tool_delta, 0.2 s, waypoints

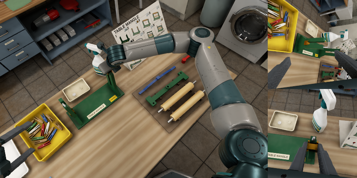R -167 755 544, -31 88 36, 76 0 65, 29. L -455 695 166, 25 62 74, 20 -79 58, 128. Base. Camera 994, -3 87 49, 100 4 0

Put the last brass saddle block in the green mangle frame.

R481500537500500500471 L500500500 B500500500
